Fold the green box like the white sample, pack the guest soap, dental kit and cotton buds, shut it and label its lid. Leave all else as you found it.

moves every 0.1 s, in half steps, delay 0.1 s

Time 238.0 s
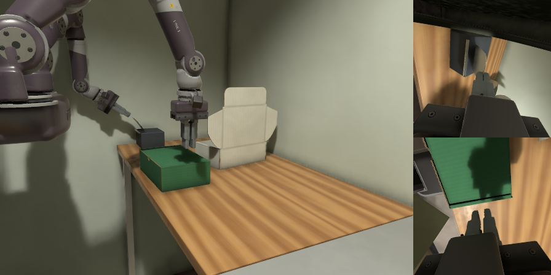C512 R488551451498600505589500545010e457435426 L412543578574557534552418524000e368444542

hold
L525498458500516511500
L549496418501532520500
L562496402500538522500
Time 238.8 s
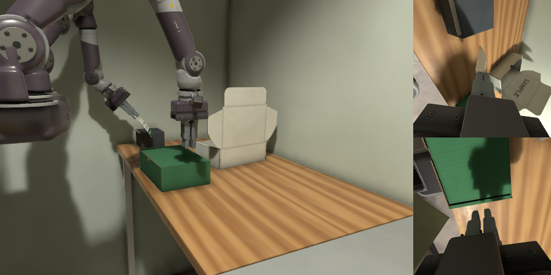C512 R488551451498600505589500545010e457435426 L428542553569572508572431502000e381435533

L560498401496544511500
L560498401495544507500
L560498401494546504500
L557498402491546501500
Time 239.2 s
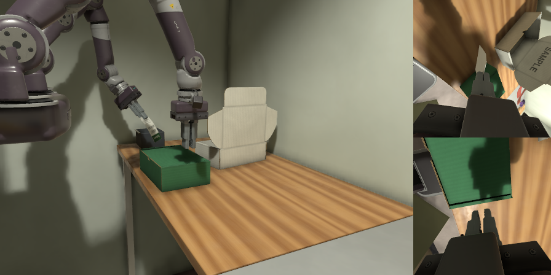C512 R488551451498600505589500545010e457435426 L441541532562577485574436480000e393432525

L557498402492544499500
L558498400491544496500
L560496401490544494500
L557496402488544491500
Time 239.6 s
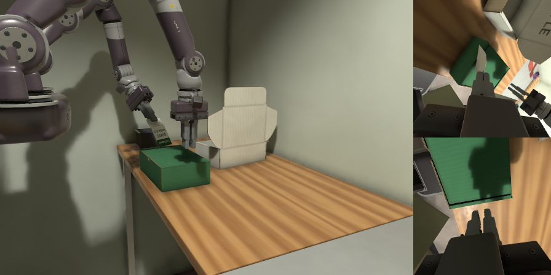C512 R488551451498600505589500545010e457435426 L454541512554575462564434461000e404433519

L557496402487542489500
L559498403486542486500
L559498403487540484500
L559498403486538482500
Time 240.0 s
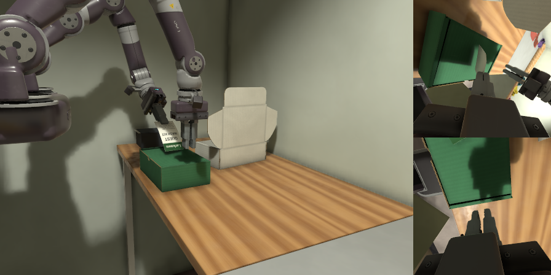C512 R488551451498600505589500545010e457435426 L467540492544567441545426450000e416438512

L553498409484534481500
L531502441488522487500
L511508478
L495522507
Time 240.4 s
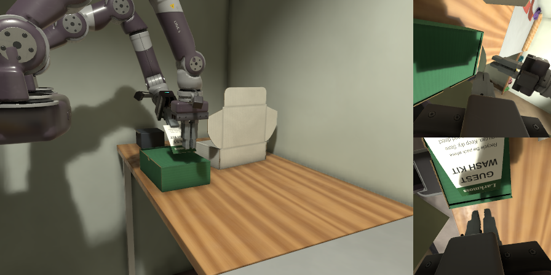C512 R488551451498600505589500545010e457435426 L476540477537558427527418449000e426445506

R496502505 L488536521
R481506531 L483546528
R467512562 L482550530
R458520576 L483546532
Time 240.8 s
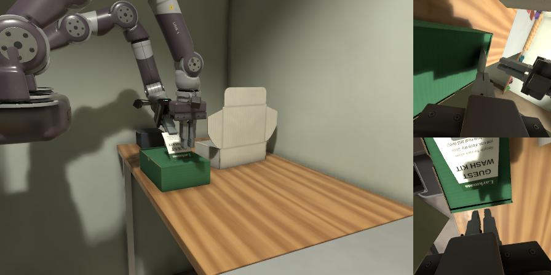C512 R486552455498600505589500545010e457436428 L473548481537557427526418449000e428451510

R460526575 L482542530
R471534553 L484534524
R482540530 L486526518
R491538512 L493512512
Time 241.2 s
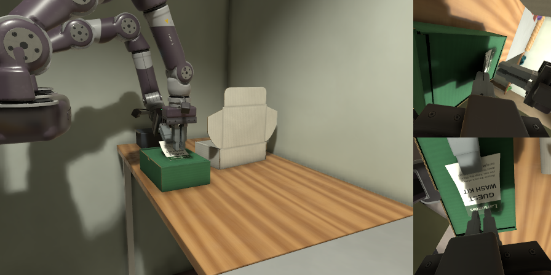C512 R479558469498600504589500545010e453441438 L470556487537557427526418449000e428459517

R497532503 L497504503
R500524500
R498516499
R498508499
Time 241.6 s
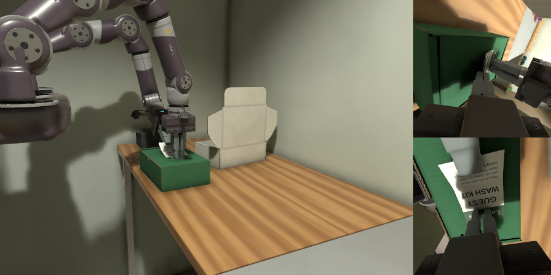C512 R479563470498600504589500545010e455446441 L470556489537557427526418449000e427460518

hold
hold
L498498499500500500512
L498492499500500500520
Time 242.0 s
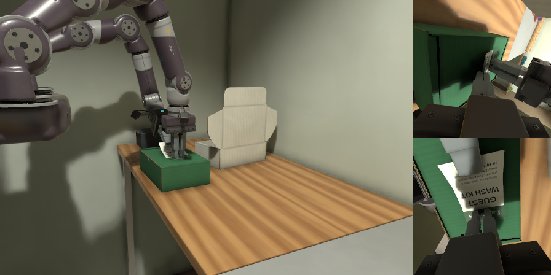C512 R479564470498600504589500545010e455446441 L470556488538557427526418449000e427460518

L496490505
L492490514
L486492525
L481494538499502502496
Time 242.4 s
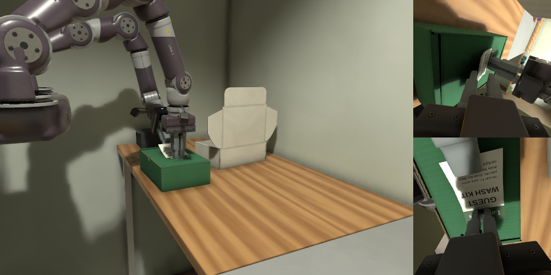C512 R479564470498600505589500545010e455446441 L468554491538557427526418449020e426458519

L468498561
L457502582500500500494
L452506591
L456514586
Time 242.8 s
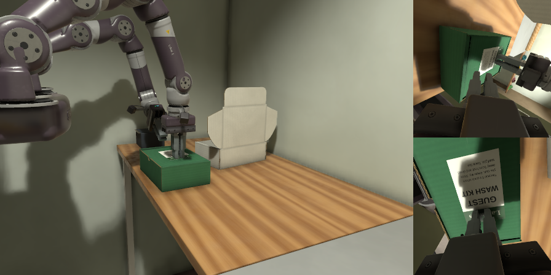C512 R479564470498600505589500545010e455446441 L461553505538557427526418449010e420458527

L473540554
L490564515
L507562483
L515542467500500500503
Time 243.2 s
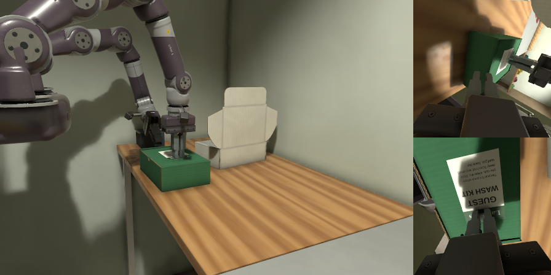C512 R479564470498600505589500545010e455446441 L457563514537557427526418449010e415467535

L516522463
R497506501 L514508469502500501495
R487506516 L507502481
R478506534
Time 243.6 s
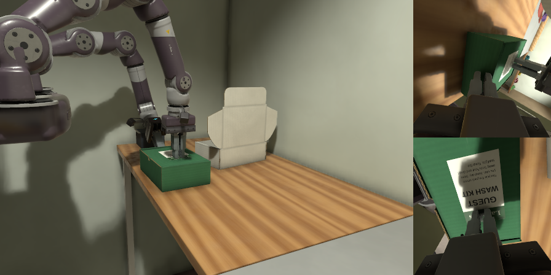C512 R478564470498600505589500545010e455446441 L460566508537558427526418449006e420471532

R473506547 L501502496
R472506549
R472506551
R472506551
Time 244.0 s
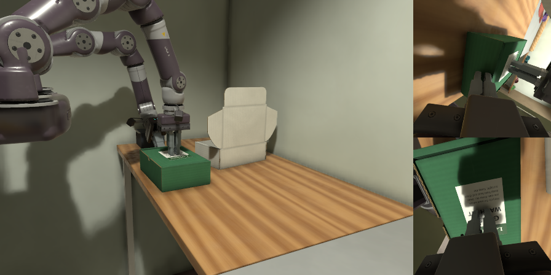C512 R474564479499600504589500545010e451448446 L460566508537558427526418449006e420470532

R470506550
R473504547
R481492531
R494478510503500503517 L498500499500500500510
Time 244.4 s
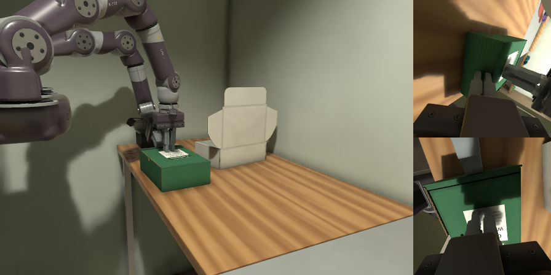C512 R468564489499600503589500545010e447450451 L460566508537558427526418449006e420470532

R508458479 L488480521
R519444456502500501528 L477456543501500498526
R525438447 L474440544
R525438447500500500516 L480432535498500499522
